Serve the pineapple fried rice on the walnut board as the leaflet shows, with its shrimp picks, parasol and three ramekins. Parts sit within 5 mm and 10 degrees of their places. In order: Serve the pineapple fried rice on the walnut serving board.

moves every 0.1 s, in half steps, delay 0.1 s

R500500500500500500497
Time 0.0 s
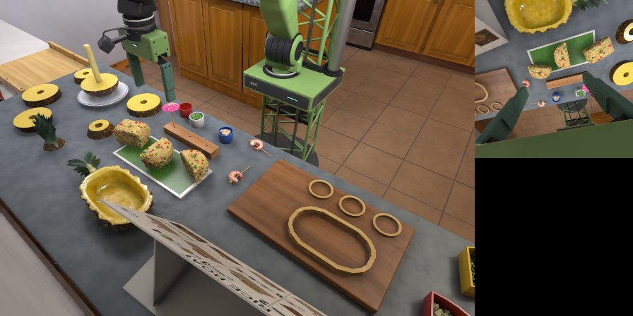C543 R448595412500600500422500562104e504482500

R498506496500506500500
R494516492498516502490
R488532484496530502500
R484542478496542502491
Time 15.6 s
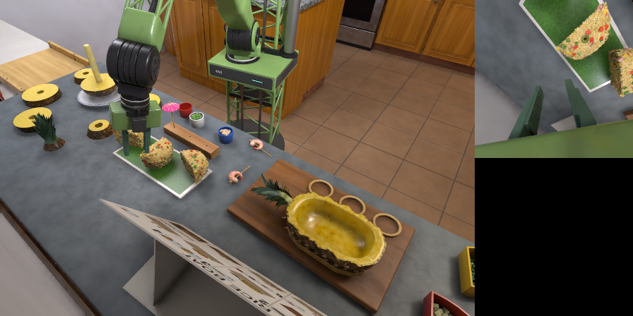C543 R431633396481598491588522543040e470506493

hold
R490502524504488498505
R480506552508474496514
R465508582510460494500
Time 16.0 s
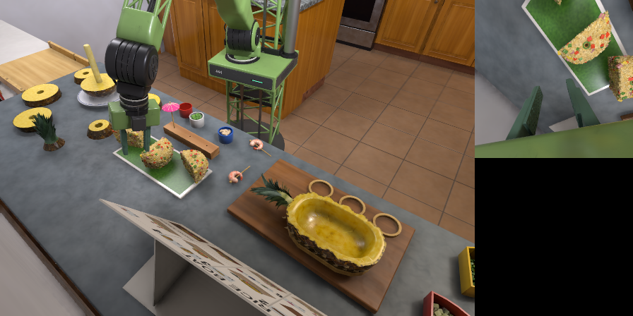C543 R428634402483598492584519551053e468504496

R459512602512452490511
R455512610514448488500
R455512610512446490511
R459512606510448490500
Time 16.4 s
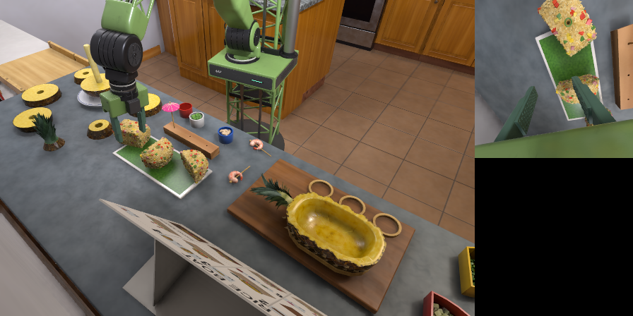C543 R419637424492600495559509580071e460498507

R461510600510450488505
R467508578508460490500
R478506556506472494500
R490502530504486496500
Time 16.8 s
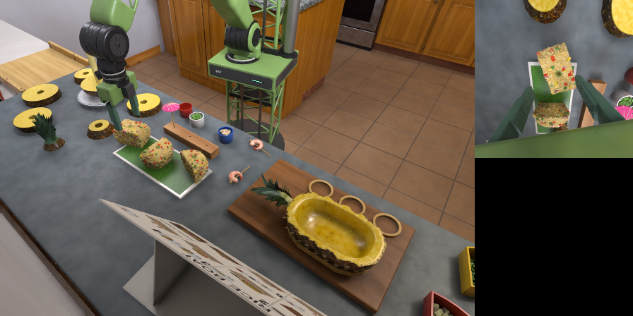C543 R412639442500600500532500595076e453495515

R496500510502496498500
hold
hold
R500500500
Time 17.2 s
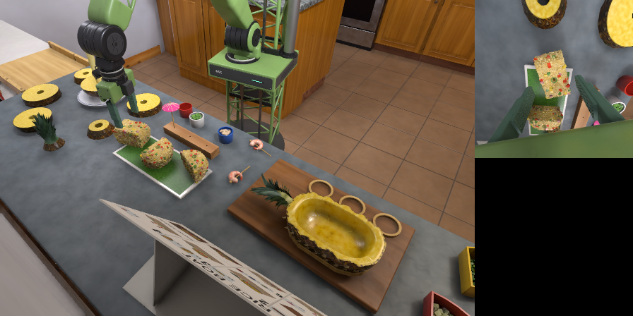C543 R411639443500600500531500595076e452495515

hold
R500506500
R500522500
R500536500
R500544500
R500542500
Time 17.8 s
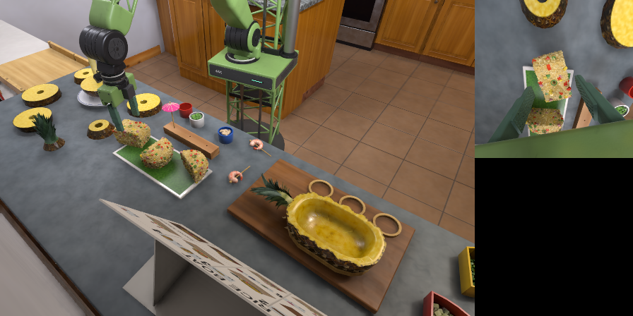C543 R411645443500600500531500595076e451498512

R500534500
R500524500
R500514500
R500508500
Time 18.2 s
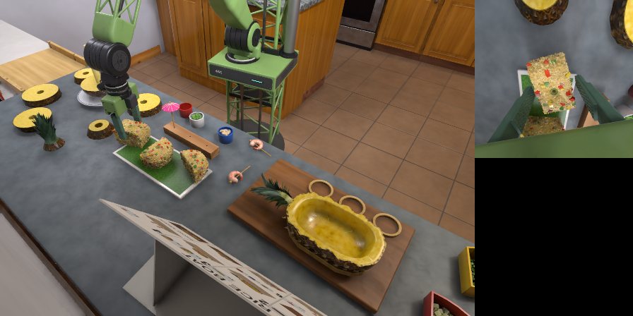C543 R411651443500600500531500595076e449501509

hold
hold
R500500500500500500460
R500500500500500500460
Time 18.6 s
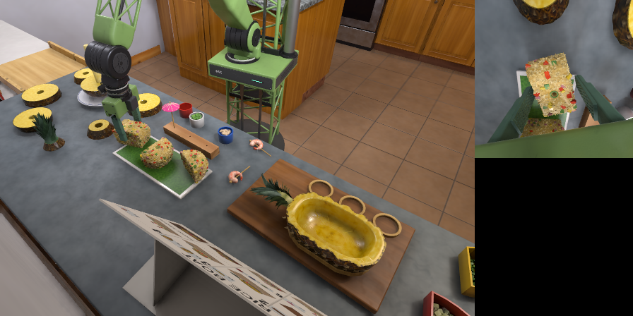C543 R411651443500600500531500595076e449501509

R500500500500500500460
R500500500500500500460
R500500500500500500490
R500500500500500500490
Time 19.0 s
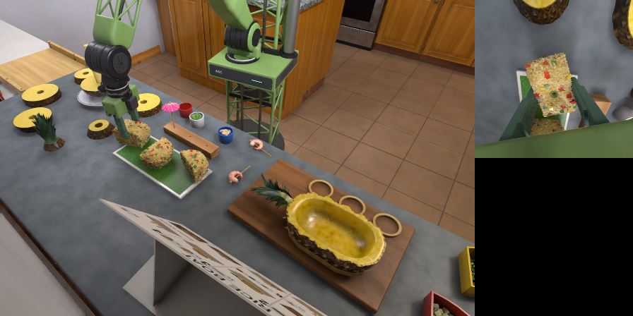C543 R411651443500600500531500595056e449501509

R500490500500500500490
R500464500
R500436500
R500416500
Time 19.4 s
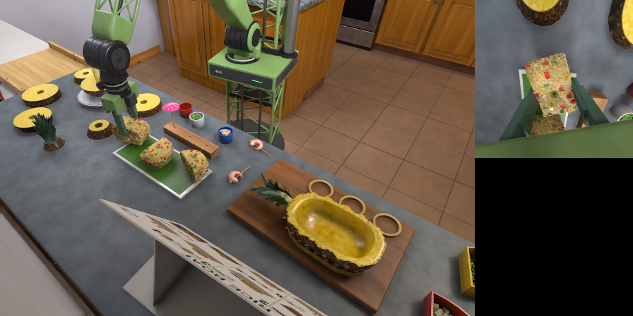C543 R411644443500600500531500595056e451498512

R500414500
R500428500
R500452500
R500478500
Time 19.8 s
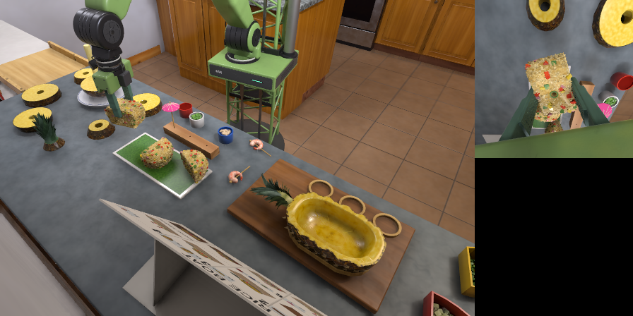C543 R411630443500600500531500595056e455492519

hold
hold
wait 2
B500501503
B501505513
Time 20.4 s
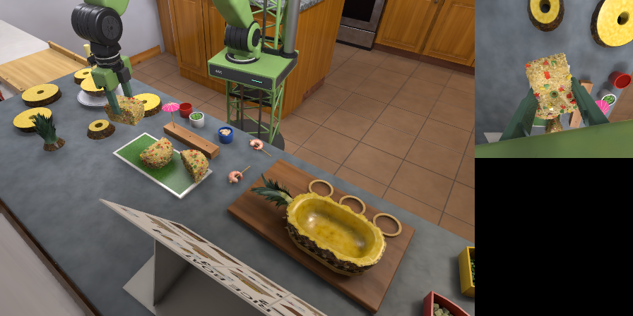C543 R411629443500600500531500595056e456491520

B502512529
B503518546
B506523558
B507525565
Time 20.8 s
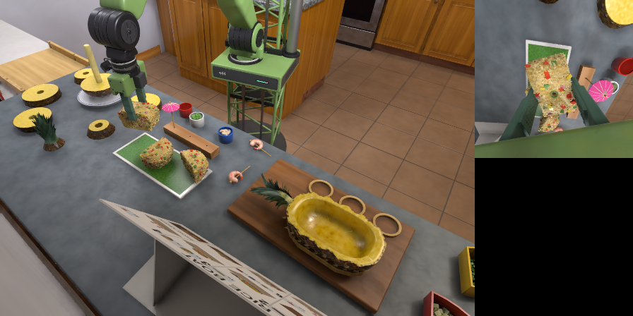C543 R434629430500600500521500598056e474491509

B508525566
B509523563
B508520555
B507515542
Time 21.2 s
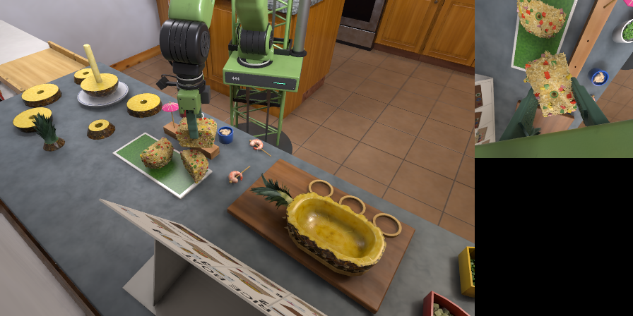C543 R480629411500600500502500600056e502491497

B505508526
hold
hold
hold
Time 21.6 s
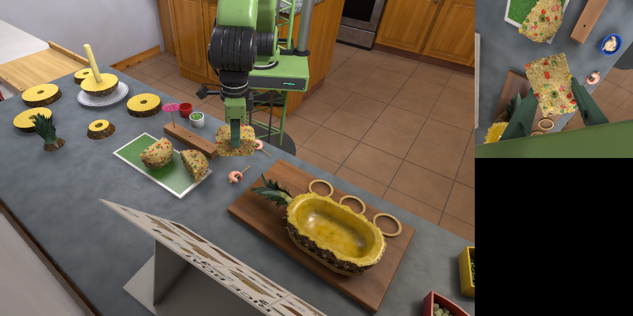C543 R496629407500600500496500600056e509491494

hold
hold
hold
R522488478500492500500
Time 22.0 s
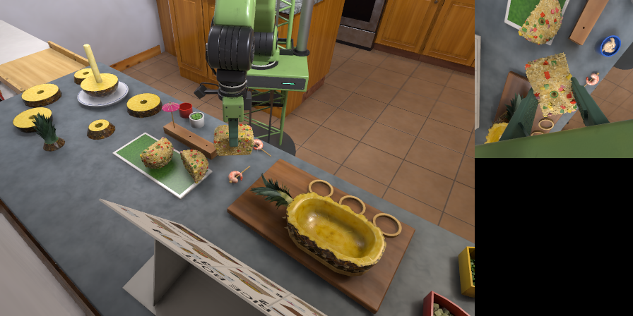C543 R495629407500600500496500600056e509491494

R544480452500482500500
R567482428500472500500
R579490415500466500500
R587494407500462500500
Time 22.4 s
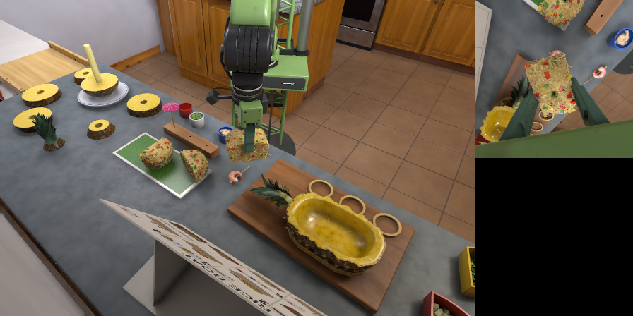C543 R508625393500600501477499597056e516496487

R589496407500462500500
R587498407498462498500
R587502407498462498500
R587504407498464500500
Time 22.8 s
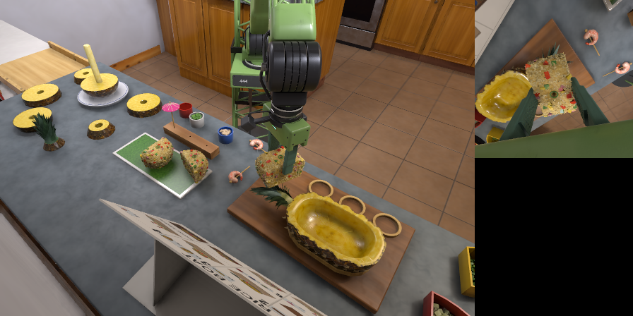C543 R527625373500600501450500587056e526506474

R589506407500464500500
R585510409500464498500
R579516415498466498500
R564524432498472500500
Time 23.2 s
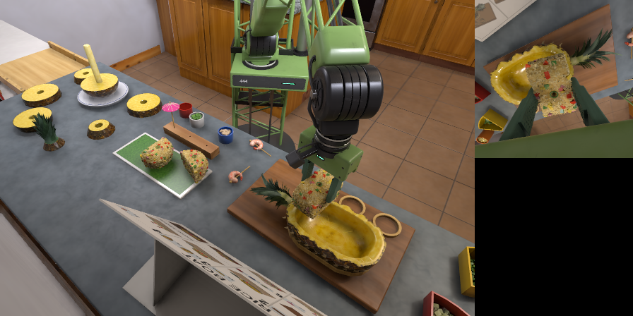C543 R548628352500600501427500569056e536521460

R544528452498482500500
R522518474500492500500
hold
hold
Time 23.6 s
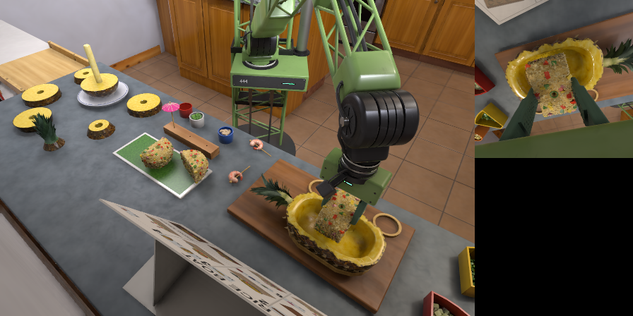C543 R552631347500600501423499564056e540529454

R498498502498500498500
hold
R498498500500500500500
hold
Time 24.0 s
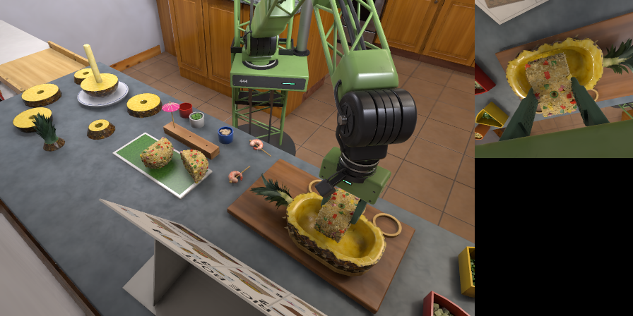C543 R552631347501600500423500564056e540528455

R500502500
R500514500
R500528500
R500538500
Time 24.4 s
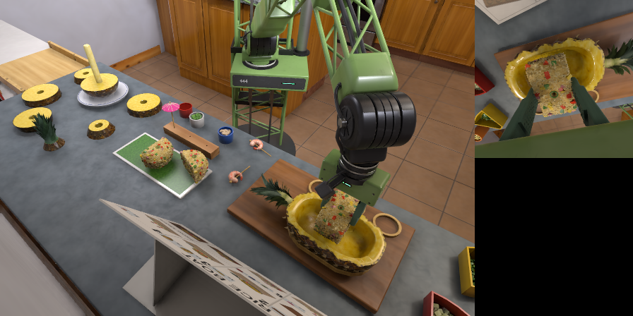C543 R552635347500600500423500564056e540529454

R500536500500498500500
R498532500
R498526500
R500514500
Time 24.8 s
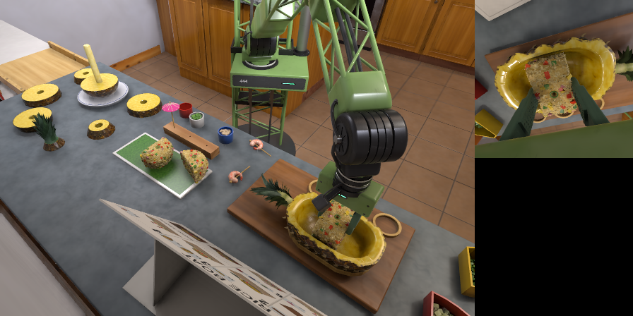C543 R552642347500600500423500563056e540532452

R500506500
R500502500
hold
hold
R500500500500500500515
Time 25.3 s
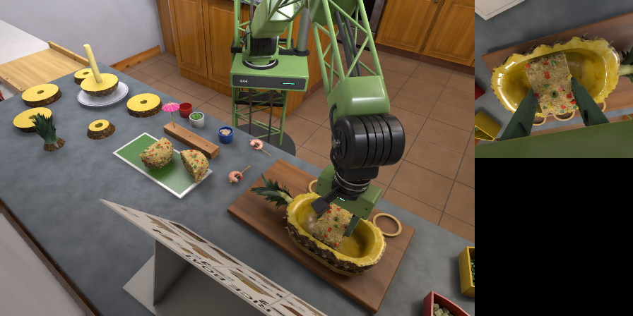C543 R552643347500600500423500563056e540532452

R500500500500500500510
hold
hold
hold
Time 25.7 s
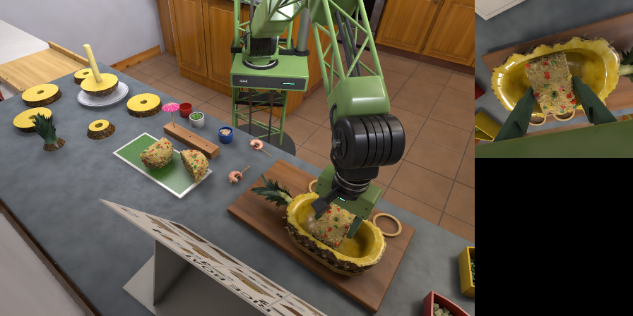C543 R552643347500600500423500563066e540532452

hold
R498474500
R492448504500500500504
R466444526500504500500
R436464548500508500506
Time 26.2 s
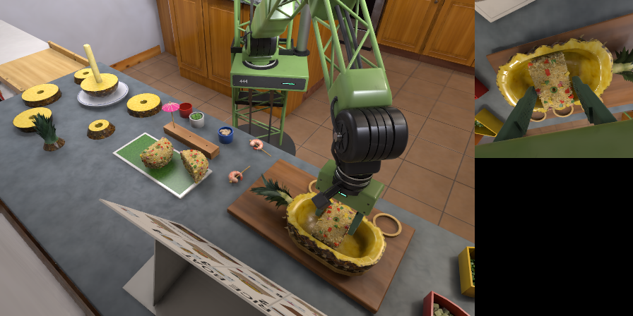C543 R550636348500600500423500564070e538527455

R416478561500510500500
R410488567500510500505
R408498567500510500500
R406498567502510500505
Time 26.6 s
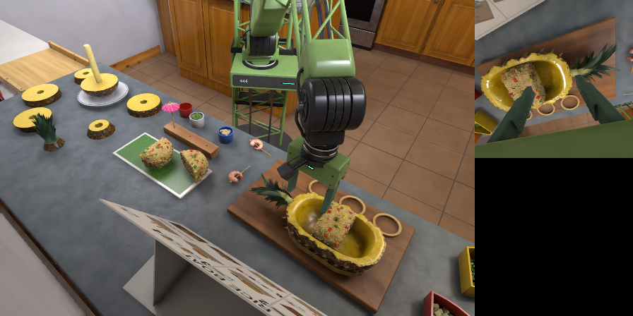C543 R532632361500600500428500569079e527515465

R406498567502510502500
R406500569500512502505
R408498569500512500500
R406498569502510500505
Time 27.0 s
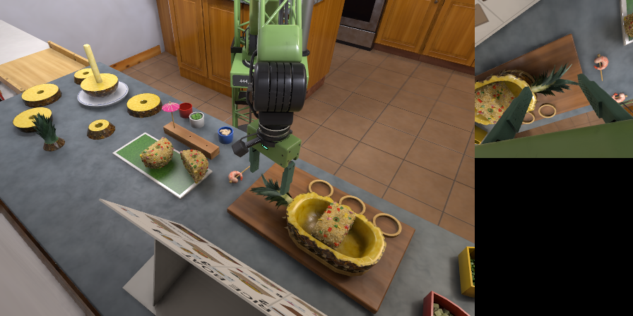C543 R512632376500600500434500575089e516506475

R406502567502510500500
R408502567500510500505
R406504569500510500500
R406506567500510502505
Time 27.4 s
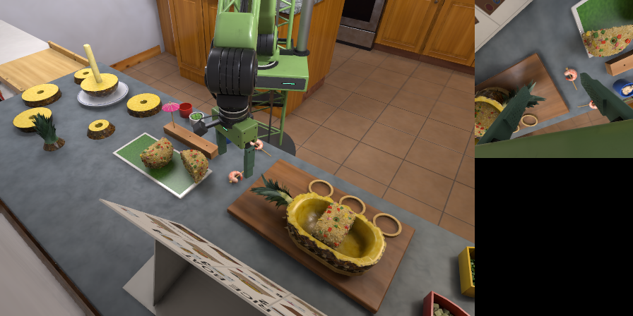C543 R491632390501600500439501580098e505500483

R410510565502512502500
R416516561502510500500
R432522550500508500500
R454522536
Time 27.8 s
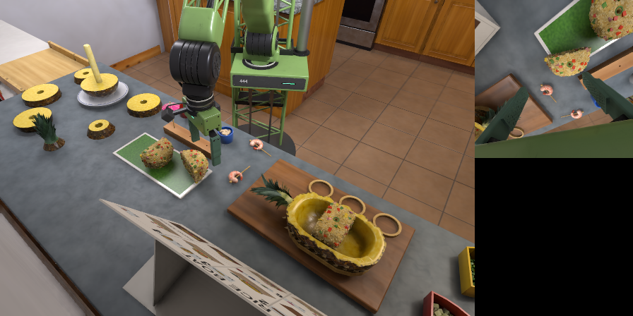C543 R472635404500600500446500584103e495497489

R478516516
R492506506
hold
R500500500500502500500
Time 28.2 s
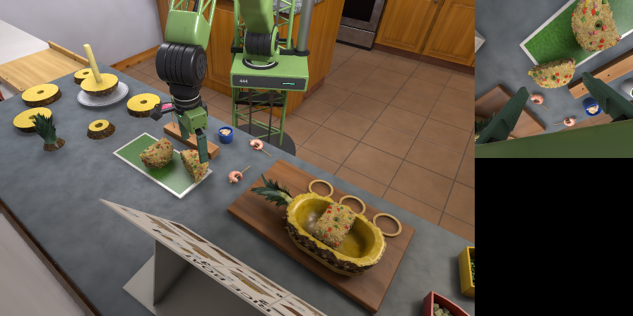C543 R468638407500600500447500585103e493497489

hold
hold
R500516500
R500532500
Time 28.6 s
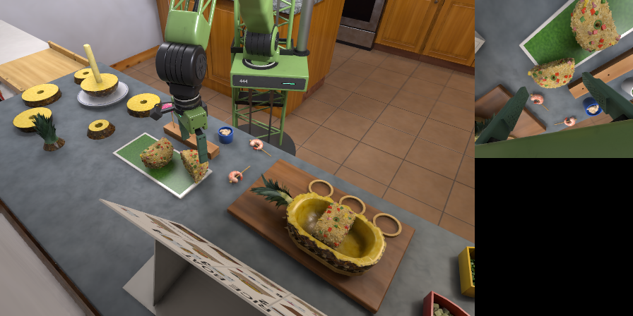C543 R468640407500600500447500585103e493498489

R500542498
R500542500
R500538500
R500528500500502500500
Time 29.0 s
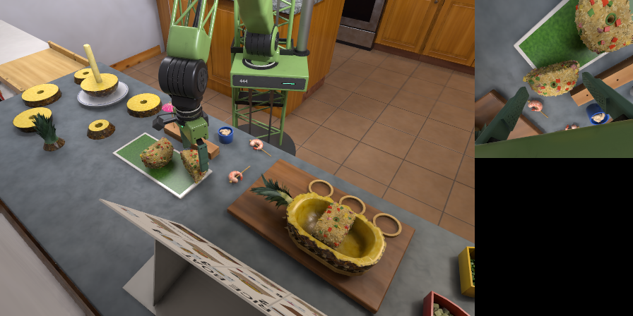C543 R468648407500600500447500585103e491502484

R500514502
R500510500
hold
hold
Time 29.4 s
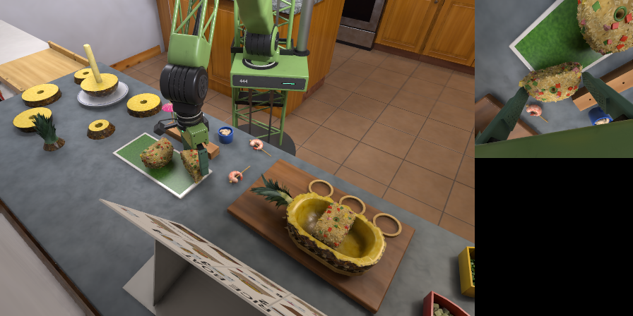C543 R468650407500600500448500585103e491503483

R500498500500500500460
R500500500500500500460
R500500500500500500460
R500500500500500500490
